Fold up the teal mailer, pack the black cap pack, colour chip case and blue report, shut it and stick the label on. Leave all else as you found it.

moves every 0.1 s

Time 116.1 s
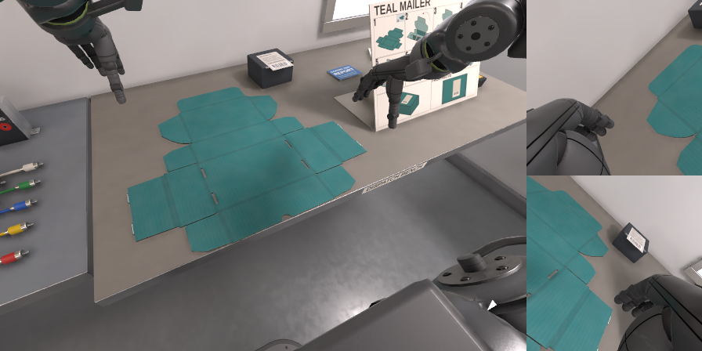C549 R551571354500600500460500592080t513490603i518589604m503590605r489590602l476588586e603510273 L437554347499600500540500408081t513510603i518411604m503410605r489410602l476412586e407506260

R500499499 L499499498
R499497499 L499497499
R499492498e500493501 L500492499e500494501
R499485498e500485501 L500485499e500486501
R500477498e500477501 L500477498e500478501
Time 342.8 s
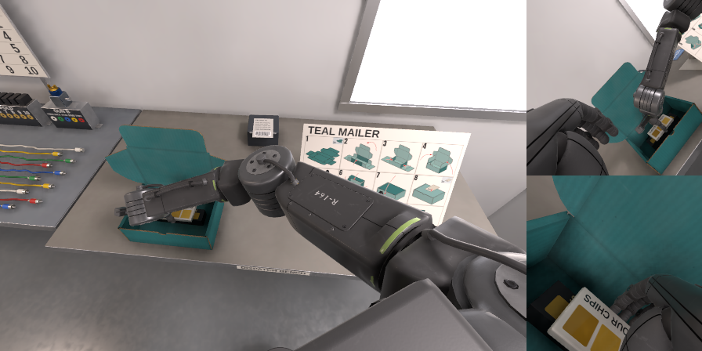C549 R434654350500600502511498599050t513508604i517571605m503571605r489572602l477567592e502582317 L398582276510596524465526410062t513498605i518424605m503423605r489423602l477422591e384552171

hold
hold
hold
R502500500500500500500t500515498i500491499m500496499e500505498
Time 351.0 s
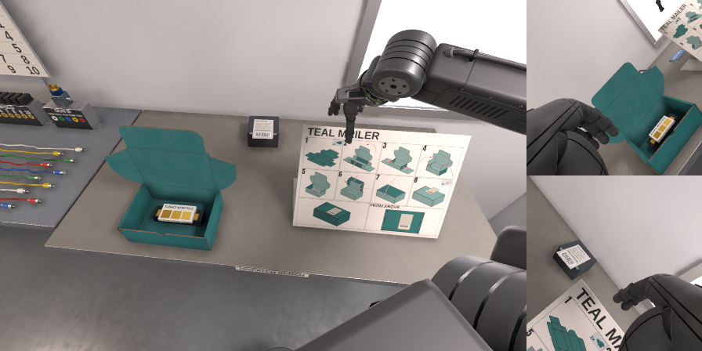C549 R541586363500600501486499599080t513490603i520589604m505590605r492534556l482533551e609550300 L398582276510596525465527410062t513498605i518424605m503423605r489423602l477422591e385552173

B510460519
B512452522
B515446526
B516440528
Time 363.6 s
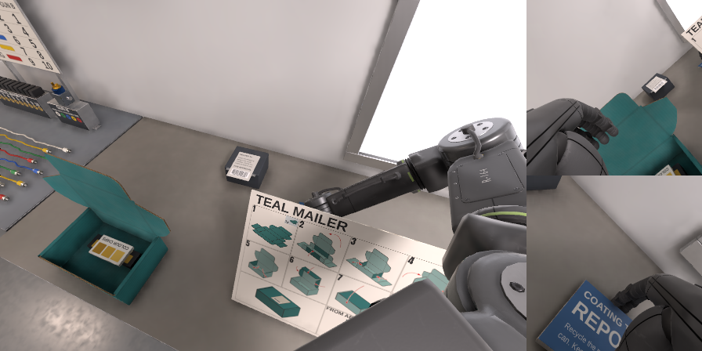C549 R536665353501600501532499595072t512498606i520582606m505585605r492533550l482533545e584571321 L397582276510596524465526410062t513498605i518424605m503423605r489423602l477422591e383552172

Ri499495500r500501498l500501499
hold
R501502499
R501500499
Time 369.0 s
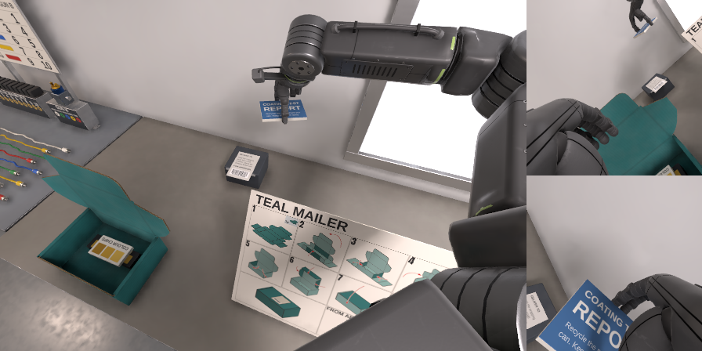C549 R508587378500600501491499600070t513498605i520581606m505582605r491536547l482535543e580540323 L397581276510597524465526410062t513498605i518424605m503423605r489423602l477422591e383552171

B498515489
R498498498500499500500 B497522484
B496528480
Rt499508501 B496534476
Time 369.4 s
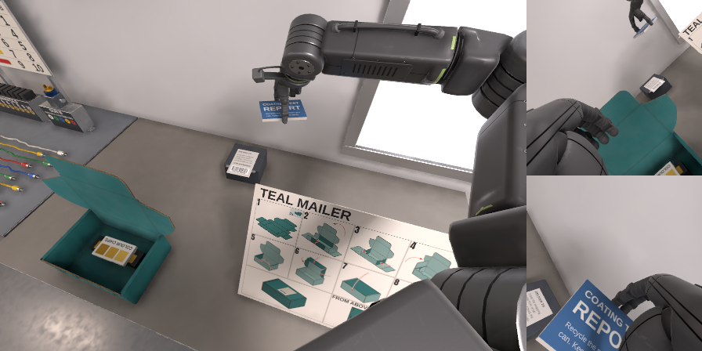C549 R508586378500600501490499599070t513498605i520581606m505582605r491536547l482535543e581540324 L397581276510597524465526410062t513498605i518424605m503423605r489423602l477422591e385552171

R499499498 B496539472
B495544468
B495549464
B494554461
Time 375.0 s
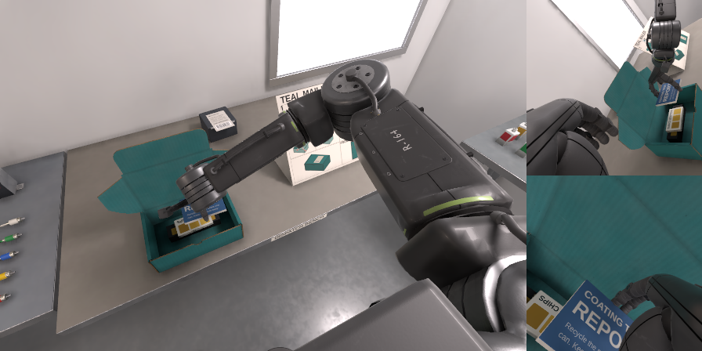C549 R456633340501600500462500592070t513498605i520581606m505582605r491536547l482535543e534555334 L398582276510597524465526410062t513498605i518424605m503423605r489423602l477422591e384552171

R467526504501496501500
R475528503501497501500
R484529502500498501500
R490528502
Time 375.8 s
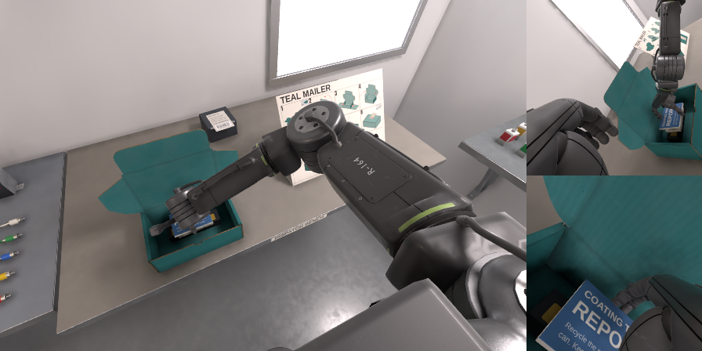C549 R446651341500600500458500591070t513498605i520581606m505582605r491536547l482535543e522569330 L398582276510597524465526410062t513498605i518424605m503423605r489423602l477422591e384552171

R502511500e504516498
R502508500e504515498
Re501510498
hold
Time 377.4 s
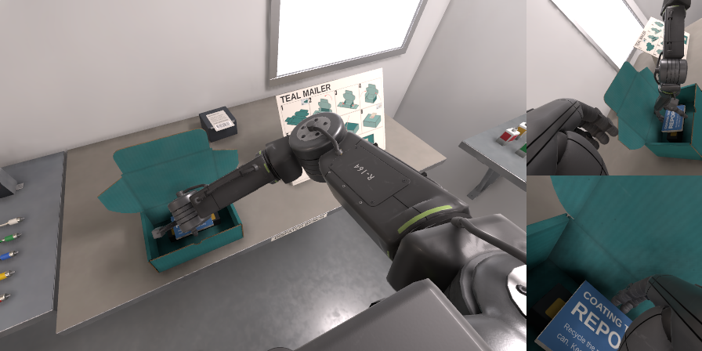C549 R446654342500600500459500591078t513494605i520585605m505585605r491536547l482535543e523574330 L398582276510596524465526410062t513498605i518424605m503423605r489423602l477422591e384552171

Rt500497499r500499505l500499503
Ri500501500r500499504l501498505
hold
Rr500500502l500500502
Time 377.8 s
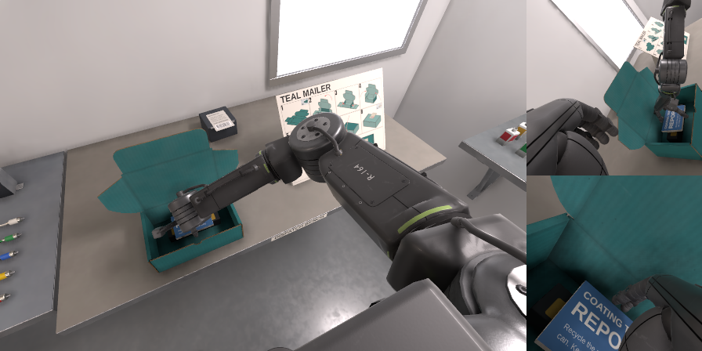C549 R446654342500600500458500591080t512492604i520587605m505587605r491534552l482533548e523574329 L398582276510596524465526410062t513498605i518424605m503423605r489423602l477422591e384552171

Rl500500501
Rr500500502l500500501
Rl501499502
Rr500500502
hold
hold
R502499500
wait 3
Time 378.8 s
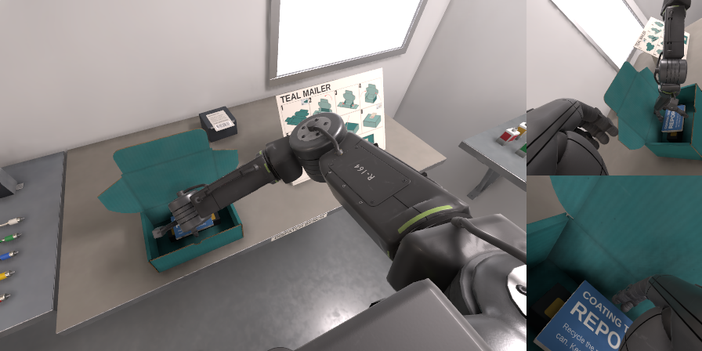C549 R446654342500600500458500591080t512491604i520587605m505587605r492534555l482533550e523574329 L398582276510596524465526410062t513498605i518424605m503423605r489423602l477422591e384552171

R502492499
R502484499
R502473500
R501466500e505478506
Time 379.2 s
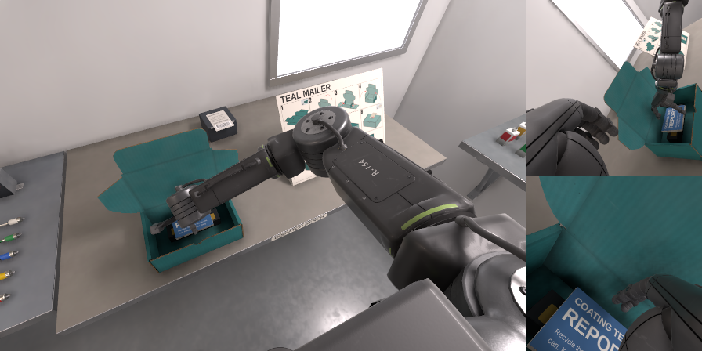C549 R446649342500600500459500591080t512491604i520587605m505587605r492534555l482533550e525572330 L398582276510596524465526410062t513498605i518424605m503423605r489423602l477422591e384552171

R501459500e504475506
R501457499e506473506
R501468499e505480504
hold
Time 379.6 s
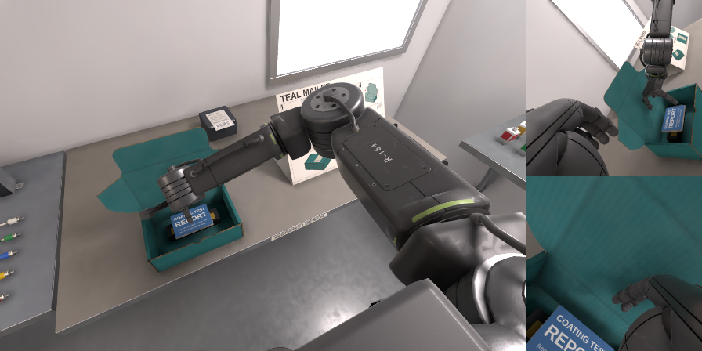C549 R446635342499600500458499591080t512491604i520587605m505588605r492534555l482533550e526563333 L398581276510596524465526410062t513498605i518424605m503423605r489423602l477422591e384552171

hold
hold
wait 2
Rt500499500i499501500r500500503l500500501
Ri498501500m499501500r500500521l501498510
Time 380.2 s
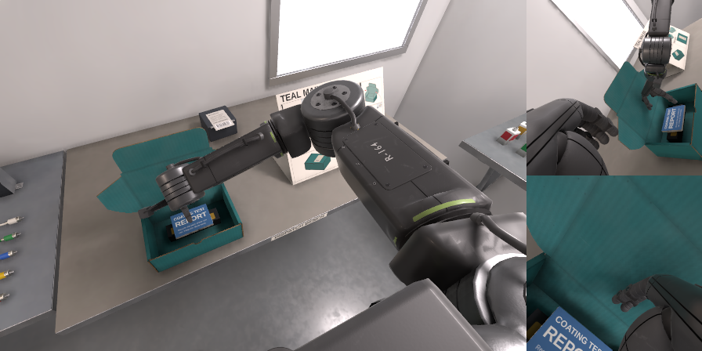C549 R446634342500600500458500591080t512491604i520587605m505588605r492534555l482533550e526562333 L398581276510596524465526410062t513498605i518424605m503423605r489423602l477422591e384552171

Rt500498500i498502500m499502500r498522543l499508531
Rm498502500r497548543l495534539
Rr497551527l493555525
Rr500538506l493547507
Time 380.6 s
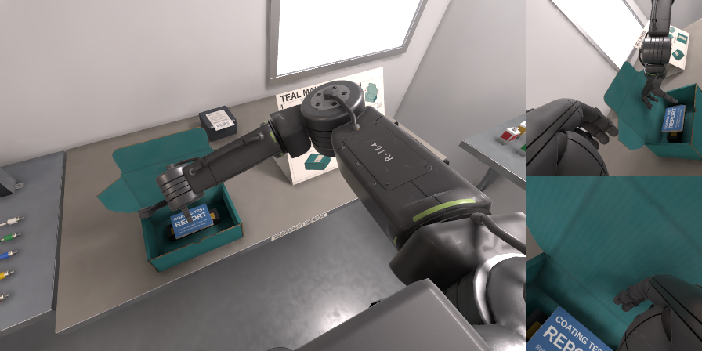C549 R446634342500600500458500591080t512489603i518588605m503589605r489572604l478561592e526562333 L398581276510596524465526410062t513498605i518424605m503423605r489423602l477422591e384552171

Rr501515499l499522497
Rr501508498l500509496
R511492501500500503500t500502501i500499500r500501499l501502499 L501501504500498497500t500498500i500501500m500501500r500501500l500501500
R529479502498501508500m500497500l500502499 L500503513500493492500t500490500i500505500m500503500
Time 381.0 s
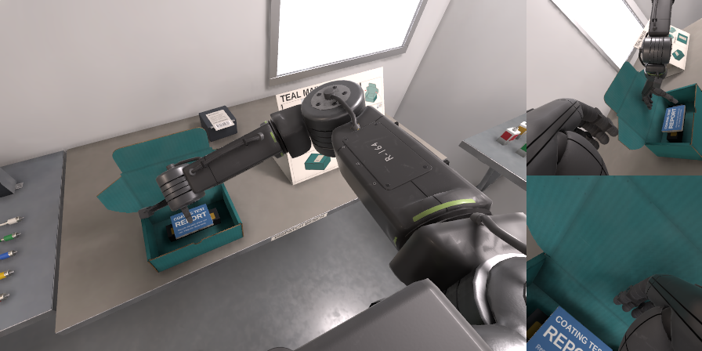C549 R446634342500600500458500591080t512490603i518588605m503589605r490589602l476585588e527562333 L398581276510596524465526410062t513498605i518424605m503423605r489423602l477422591e384552171

R546468504496502512500t500505501i500497500m500495500r500496500l500499501 L500505521501489487500t500498500i500501500m500501500r500503500l500502501
R556462505495503514500e576484503 L501506525501487485500t500488500i500507500m500504500
R558461505494503515500t500505500i500499499m500495500r500495500l500497502e580483496 L501506526501486484500t500501500i500502500m500502500r500501500l500503501e489501518
R557461505494503515500i500501499m500496500r500496500e580484488 L499506526501486484500t500496500r500502500e490502519
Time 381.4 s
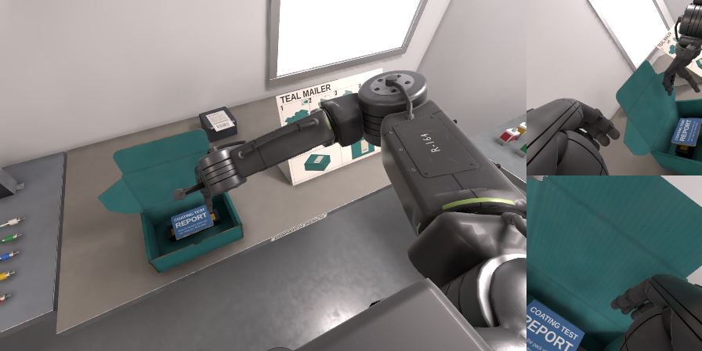C549 R461625343486599497461498592076t513494604i518581607m503585605r489585602l476584588e552558334 L397584283521594527481531407050t513490605i518428605m503426605r489426602l477424591e380552176

R554463505494503515500t500505500i500502499m500495500r500495500l500497501e578488481 L498507525501486484500t500489499i500506500m500505500r500504500l500503500
R551463506495503515500i500503498m500496500r500496500l500497501 L497507525501486484500t500501500i500501500m500503500l499500500
R547466508495503515500t500505500i500508498m500495500r500495500l500496502 L498507525501486484500t500502500m500501500r500504500l500503500
R542469511495502515500i500507498m501500500r500498500l500501500 L499507526501485484500i500499500m500502500l500502500
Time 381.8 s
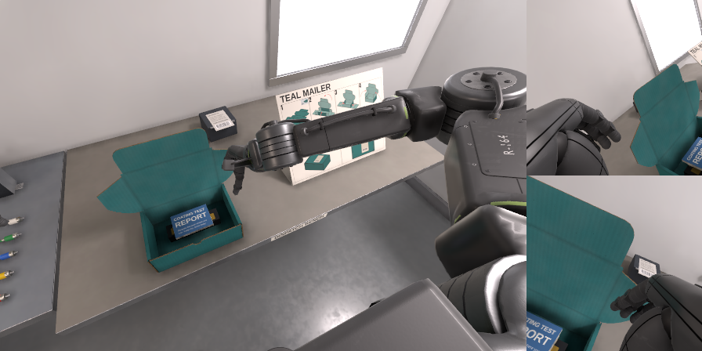C549 R478611345468594491465496593067t513499604i518579607m503579605r489580602l477578591e578554326 L397586292535588532503533406042t513485605i518432605m503430605r489429602l477427592e377553183

R536472513494502515500t500508501i500503499m500499500r500499500l500501500 L499507526501485484500t500501500i500502500m500503500r500503500l500502500
R531476515494502515500t500504500m500496500r500496500l500498501 L499507526501486483500l500502500
R524479518494503515500t500505500i500492500r500495500l500495501 L498507525501486483500t500497500i500503500m500504500r500503500l500503500
R518483520495503515500t500503500i500489500m500495500r500495500l500496501 L498507525501486484500t500491499i500504500m500502500l500503500
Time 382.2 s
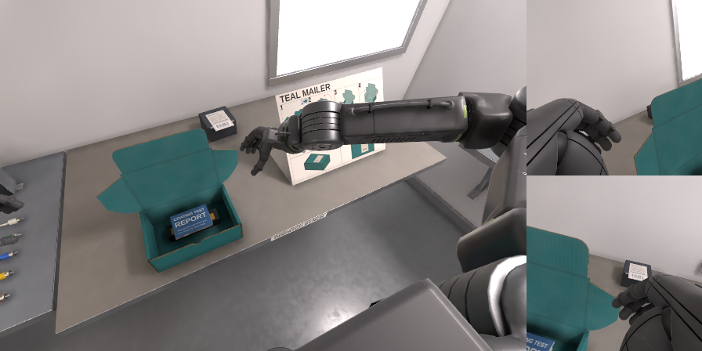C549 R490601350449585486468497595059t513506605i517582606m503575605r490575602l477576591e593553316 L396589303547579540528529409043t513488605i518433605m503433605r489433602l477431592e373555190

R512486522495503515500t500504500m500495500r500495500l500495500 L498507525501485484500t500499500i500502500m500502500r500502500l500501500
R506490524495503515500t500504500i500491499m500495500r500495500l500496500 L498507525501486484500t500495500i500503500m500502500r500502500l500502500
R501493527495503515500i500490500m500495500r500495500l500495500 L499508525501486484500t501488498i500508499m500506499r500504500l500504500
R497495529495503515500t500504500i500496500m500495500r500495500l500496500e495500506 L499507525501486484500t500499500i500502500m500501500
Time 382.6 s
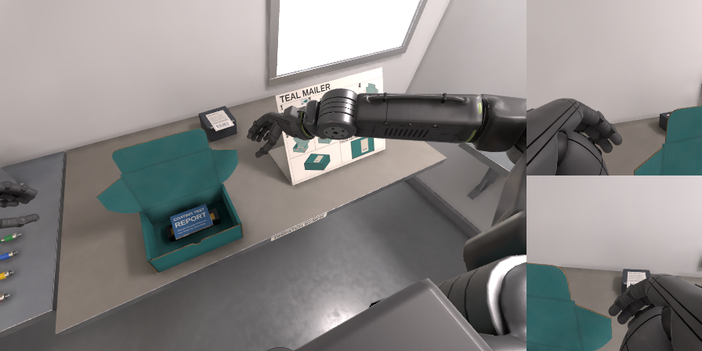C549 R493597359435574483472498596046t513510605i517569605m503570605r490569602l477570592e596554313 L396591313554568548548522415032t513481604i518438605m503436605r489435602l477434592e371558198

R494497529495503515500t500504500i500495500m500495500r500495500l500495500e490499510 L498507525501485484500t501491498i500506499m500503499r500504500l500504500
R492498529495503515500t500504500i500495500m500495500r500495500l500495500 L498507525501485483500t499504501i500499501m500501501
R491498529495503515500t500504500m500495500r500495500l500495500 L498507525501485483500i499500500m500499500r500503500l500503500
R491498530495503515500t500504500i500495500m500495500r500495500l500496500 L499507524501485483500t500497500i500503500m500501500
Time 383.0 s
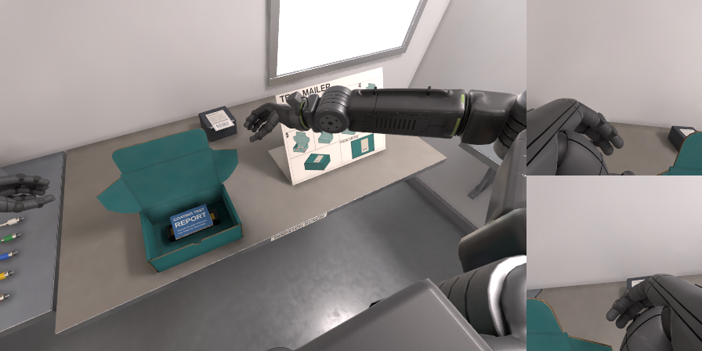C549 R489595369422559480475499597035t513515605i517562606m503564605r490563602l477564592e592554316 L396593322558557558565511425027t513479604i518440606m503438605r489439602l477438592e370563205

R493498525496504512500t500504500i500496500m500495500 L499506520501488487500t500501500i500501500m500503500
R497498516t500501500i500499500m500499500 L500503511501493492500
R499499506500502503500t500505499i500496499m500499499
R501499500t500502500i500499500m500499500
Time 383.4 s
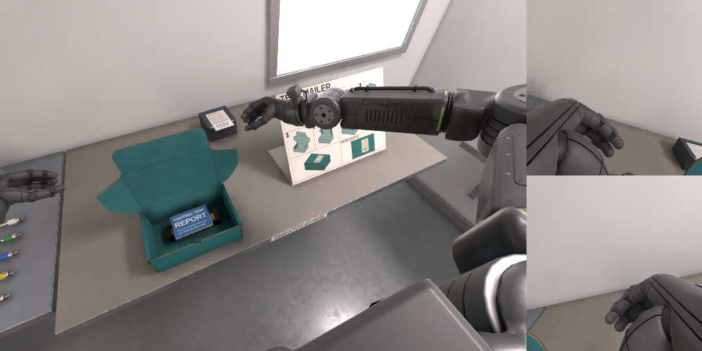C549 R487595375416550481478500598029t513518604i517559605m503560605r490560602l477561592e589555319 L396595327558549565573503432026t513479604i518442606m503441605r489441602l477439592e371567209

Rt500503500i500498500 L501499498
Rt500506499i500497500m500497500
Rt499500500i500501500m500499500
Rt500499500
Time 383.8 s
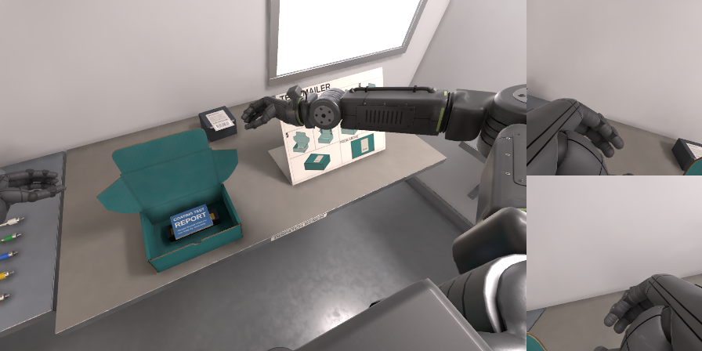C549 R487595376415550481478500598021t513523604i517556605m503558605r490560602l477561592e589555319 L396595327558549565573504432026t513480604i518441606m503441605r489441602l477439592e371568210

R499500499m500501500 L500500500
hold
hold
R500499498
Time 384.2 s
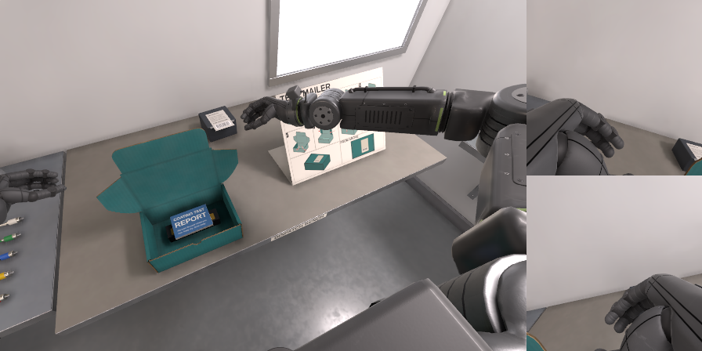C549 R487595376415550481478500598025t513520604i517559605m503559605r490560602l477561592e589555319 L395595328558549565573504432026t513480604i518441606m503441605r489441602l477439592e371568210

L501499499
hold
L501500499
R500504498e498503501 L501504499e499503502
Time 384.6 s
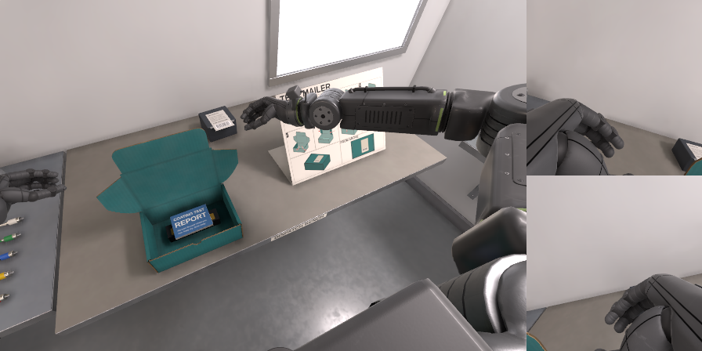C549 R487595376415550481478500598025t513520604i517559605m503559605r490560602l477561592e589555319 L396595328558549565573504432026t513480604i518441606m503441605r489441602l477439592e371568210

R500512498e498511501 L501512499e500510502
R500522499e498519502 L501521499e500518502
R500528499e498525502 L500528499e500524502
R500528499e498526501 L500529499e500526502
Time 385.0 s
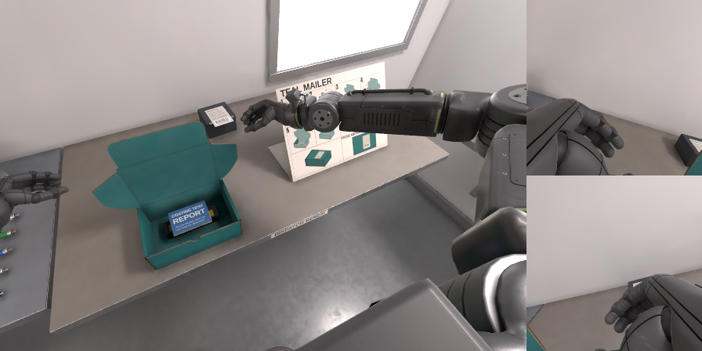C549 R487596376415550481478500598025t513520604i517559605m503559605r490560602l477561592e588555320 L396597328558549565573504432026t513480604i518441606m503441605r489441602l477439592e371568210

R500526498e499526501 L500526499e500527502
R501525498e499527501 L501525499e500527501
R501524498e499526501 L501524498e500527501
R501520499e500525500 L501521499e500525501
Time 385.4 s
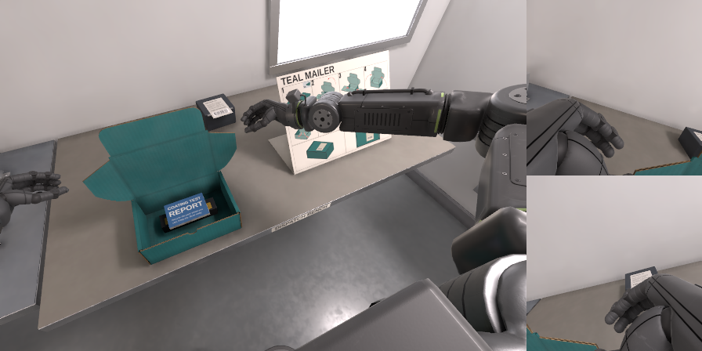C549 R487596376415550481478500598025t513520604i517559605m503559605r490560602l477561592e588554319 L396597328558549565573504432026t513480604i518441606m503441605r489441602l477439592e371567210

R500512499e499518500 L501513499e500517501
Re499509500 Le499509501
hold
hold
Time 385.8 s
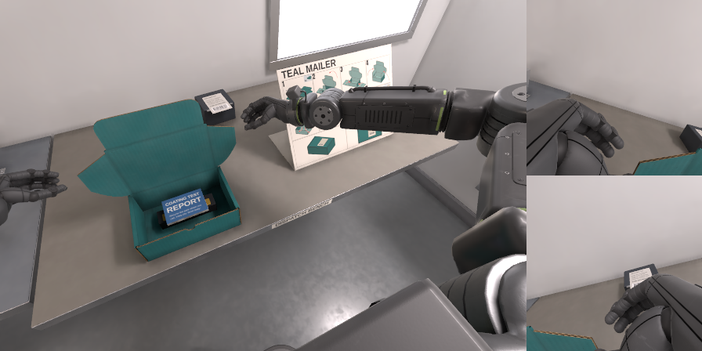C549 R487595376415550482478500598025t513520604i517559605m503559605r490560602l477561592e589555319 L396595328558549565573503432026t513480604i518441606m503441605r489441602l477439592e371567210

hold
hold
R491507496 L508505507
R481514493i500499500r500499500l500499500 L515511514499500500500i500501500r500501500l500501500
R475517492t500505499i500497499m500499499 L519514518t500499500m500501500
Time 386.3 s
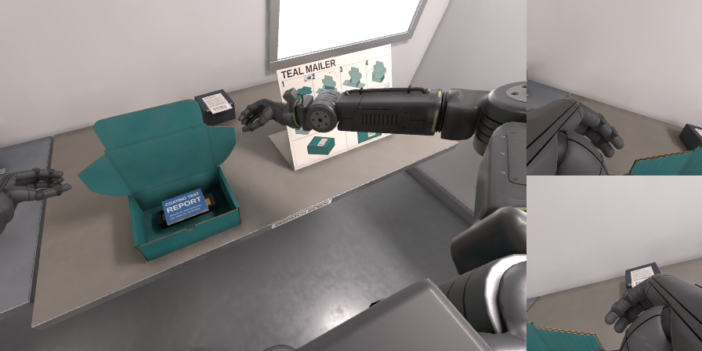C549 R486596375415550481478500598025t513520604i517559605m503559605r490560602l477561592e587556321 L397596329558549565573504432026t513480604i518441606m503441605r489441602l477439592e371569213

R477515494t500502500i500498500m500498500r500498500l500498500 L518515518t500498500i500502500m500502500r500503500l500502500
R482511495t500505499i500497499m500499500r500497500l500497500 L515511515t500496499i500503499r500502500l500502500
R486508495t501514496i500493498m500496499r500498500 L512509511t501488497i500507498m500503499
Rt500501500i500499500m500499500 L508504506t500499500i500502500m500501500
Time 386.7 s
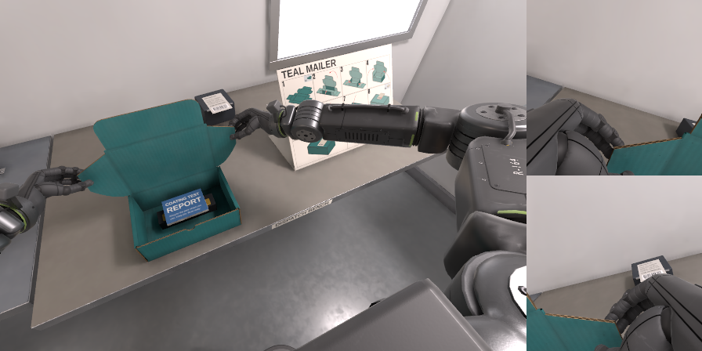C549 R477602373415550481478500598016t513526603i517555604m503557605r490557602l477558592e583565322 L403601336558550564573503432019t513476603i518445605m503443605r489443602l477441592e372574219

R496502497t501508498i500496499m500497499 L504502502t501493498i500504499m500502499
Rt499492503i500504502m500501501 Lt499505502i500497501m500500501
Rt499496502i500501501m500499501r500497500l500498500 Lt500502501i500500501m500502500r500503500l500503500
Rt500497501m500501501 Lt500502501i500499500m500500501
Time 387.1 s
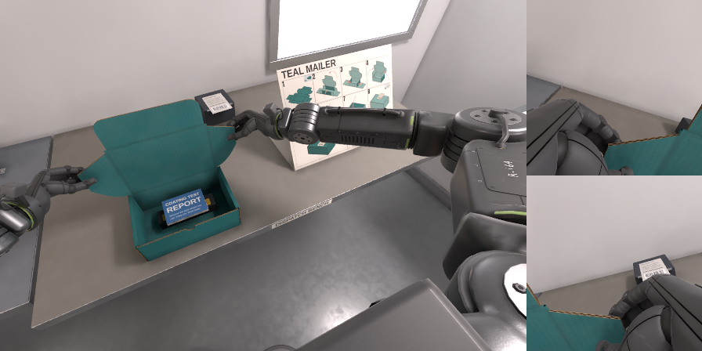C549 R476602373415550482478500598016t513526604i517555605m503556605r490556602l477558592e583566322 L404602336558550564573503432017t513475604i518446605m503445605r489444602l477442592e372575221

Rt501511497i500494498m500497499 Lt501490497i500507498m500503499
Rt500502500i500499500m500499500 Lt500498500i500502500m500501500
Ri500498500m500497500r500497500l500497500 Lt500492498i500504499m500503499r500503500l499503500
Rt500498501i500501501m500500501 Lt499503502i500499501m500503500
